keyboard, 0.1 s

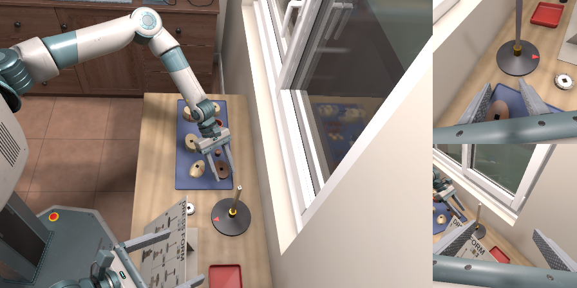R -16 788 236, 76 43 49, 60 -18 -78, 128. L 121 1101 644, 37 77 -52, -82 0 -57, 61. Base. Camera 1189, 7 81 58, 100 -8 0

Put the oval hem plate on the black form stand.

L> w13 e4 z4
